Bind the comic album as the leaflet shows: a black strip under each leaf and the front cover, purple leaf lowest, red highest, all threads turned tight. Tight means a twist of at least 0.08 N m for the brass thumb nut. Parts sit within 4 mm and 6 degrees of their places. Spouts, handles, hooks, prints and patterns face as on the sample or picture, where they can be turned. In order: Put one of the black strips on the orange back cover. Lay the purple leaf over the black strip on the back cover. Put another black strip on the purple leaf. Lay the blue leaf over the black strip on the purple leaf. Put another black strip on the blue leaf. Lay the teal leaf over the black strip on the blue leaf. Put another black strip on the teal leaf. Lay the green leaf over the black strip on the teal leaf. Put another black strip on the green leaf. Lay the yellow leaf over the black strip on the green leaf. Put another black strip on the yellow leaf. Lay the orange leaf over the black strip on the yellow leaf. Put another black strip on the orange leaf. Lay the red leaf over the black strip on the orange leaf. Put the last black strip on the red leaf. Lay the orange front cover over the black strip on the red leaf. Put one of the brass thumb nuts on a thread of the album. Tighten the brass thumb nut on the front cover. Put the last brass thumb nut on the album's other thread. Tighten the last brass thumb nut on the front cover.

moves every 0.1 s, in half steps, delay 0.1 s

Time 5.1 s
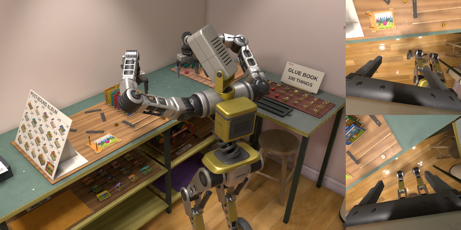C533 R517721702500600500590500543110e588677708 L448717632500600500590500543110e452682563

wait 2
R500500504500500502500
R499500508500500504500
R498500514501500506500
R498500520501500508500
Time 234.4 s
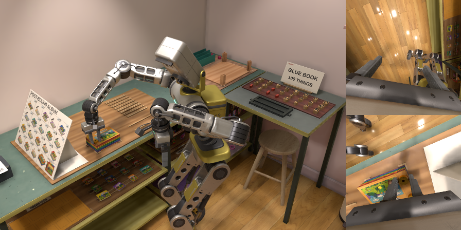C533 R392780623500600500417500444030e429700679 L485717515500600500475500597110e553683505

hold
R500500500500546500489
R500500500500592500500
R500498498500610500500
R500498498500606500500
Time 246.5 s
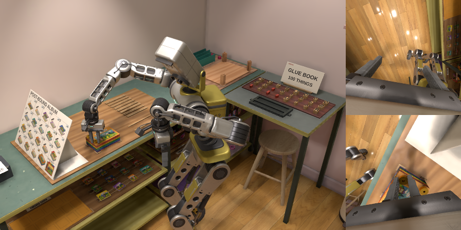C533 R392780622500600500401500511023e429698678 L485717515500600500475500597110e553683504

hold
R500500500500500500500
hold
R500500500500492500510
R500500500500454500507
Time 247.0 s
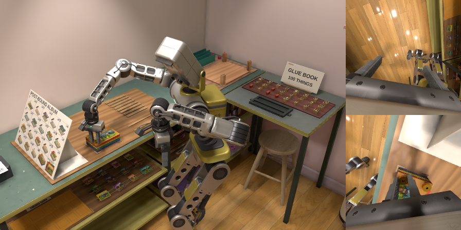C533 R392780622500600500402500522023e429697678 L485717515500600500475500597110e553683505

R500500500500412500500
R500500502500392500500
R500500500500388500500
R500500500500388500500
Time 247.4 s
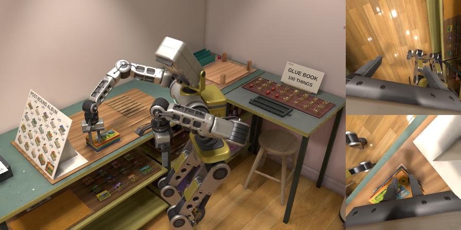C533 R392780622500600500405500469030e429700679 L485717515500600500475500597110e553683505

R500500500500388500500
R500502500500388500500e500508504
R500500500500388500500
R500500500500388500500
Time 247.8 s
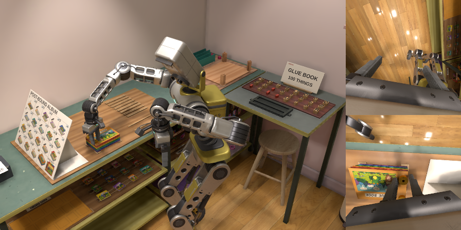C533 R392780622500600500459500409030e428703680 L485717515500600500475500597110e553683505

R500500500498388500500
R500500500498388500500
R500500500500388502500
R500500500500388502500
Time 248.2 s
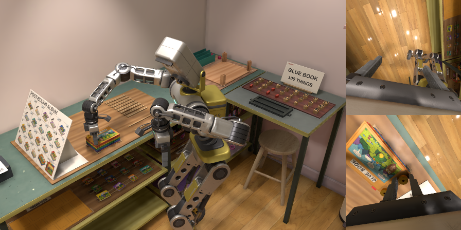C533 R392780622500600500540500409030e428705682 L485717515500600500475500597110e553683505

R500500500500388500500e500504502
R498500500500388500500
R498500500500388500500
R500500500500388500500
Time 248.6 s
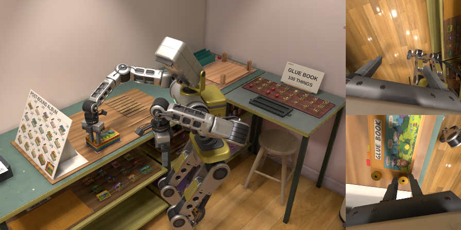C533 R392780622500600500595500469030e428707682 L485717515500600500475500597110e553683505

R500500500500388500500
R500500500500388500500
R500500500500388500500e500500500
R500500500500388500500
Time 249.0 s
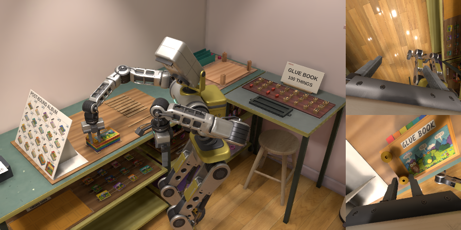C533 R392780622500600500587500549030e428709683 L485717515500600500475500597110e553683505

R500500500500388500500
R500500500500388500500
R500500500500388500500
R500500500500388500500
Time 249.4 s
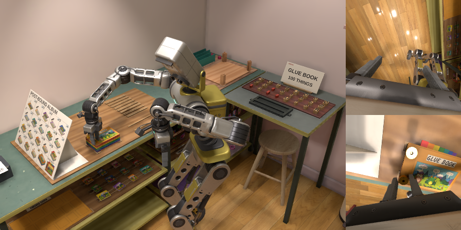C533 R392780622500600500522500597030e428710683 L485717515500600500475500597110e553683505

R500502500500394500500
R500500500500432500500
R500500500500480500488
R500500500500540500500
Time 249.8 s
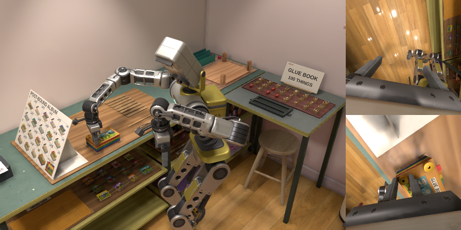C533 R392780622500600500454500589030e428712684 L485717515500600500475500597110e553683505

R500500500500588500500e499490494
R500500500500608500500
R500500500500612500500
R500500500500612498494
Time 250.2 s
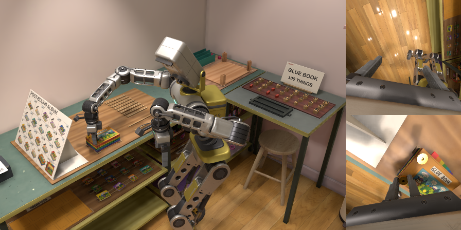C533 R392780622500600500503500600023e428710684 L485717515500600500475500597110e553683505

R500500500500612498500
R500500500500612500500e502488500
R500500498500612500500
R500500498500612500500
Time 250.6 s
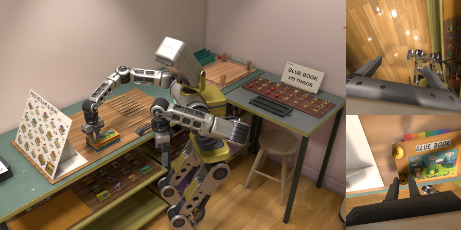C533 R392780623500600500576500565023e428709683 L485717515500600500475500597110e553683505

R500500498500612500500
R500500498500612500500
R500500498500612500500
R500500498500612500500e501486494
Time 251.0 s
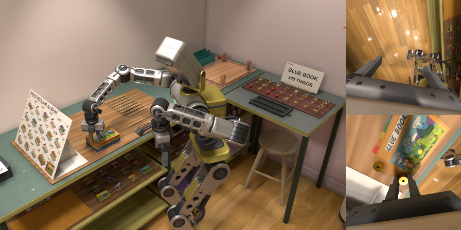C533 R392780623500600500599500487023e428708683 L485717515500600500475500597110e553683505

R500500498500612500500
R500500500500614500500
R498500500500614500500
R498500500500612500500
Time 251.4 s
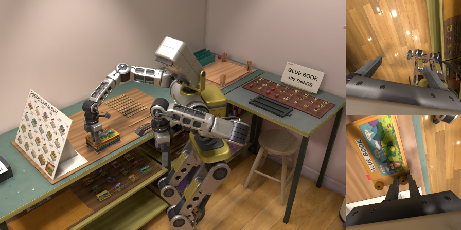C533 R392780623500600500557500418023e428705682 L485717515500600500475500597110e553683504

R498500500500612500500
R498500500500612500500e501484490
R498500500500612500500
R498500500500612500500
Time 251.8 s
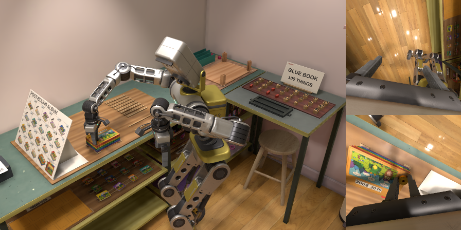C533 R392780622500600500477500403023e428703681 L485717515500600500475500597110e553683504

R498500500500612500500
R500500500500612500500
R500500500502612500500
R500500500502612498500
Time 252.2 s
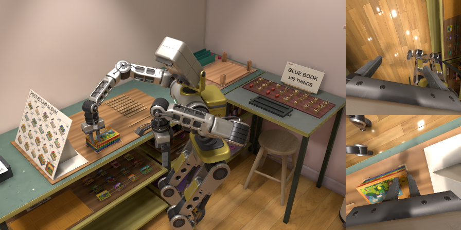C533 R392780622500600499413499451023e429701680 L485717515500600500475500597110e553683505

R500500500500606498500
R500500500500566500500
R500500500500524500500
hold
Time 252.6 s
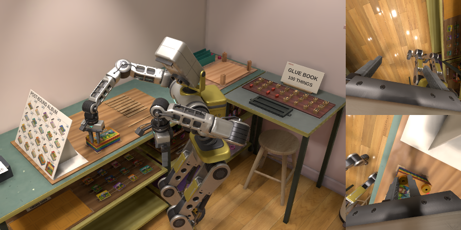C533 R392780622500600500402500518023e429698678 L485717515500600500475500597110e553683505

hold
R500500500500454500510e502498502
R500500500500408500507
R500500500500388500500
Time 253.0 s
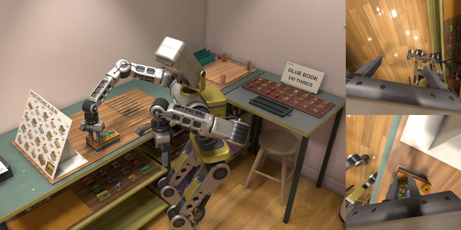C533 R392780622500600500400500508025e429698678 L485717515500600500475500597110e553683505

R500502502500388500500
R500500502500388500500
R500500500500388500500
R500500500500388500500
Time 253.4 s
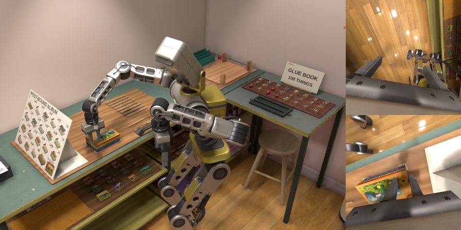C533 R392780622500600500427500432030e429701680 L485717515500600500475500597110e553683505

R500500500498388500500
R500500500498388500500
R500500500500388500500
R500500498500388500500e500504500
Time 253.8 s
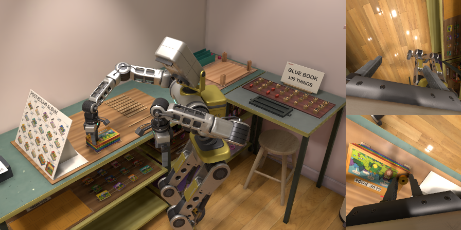C533 R392780623500600500502500400030e428705682 L485717515500600500475500597110e553683505

R500502500500388500500
R500500500500388502500
R500500500500388500500
R500500500500388500500
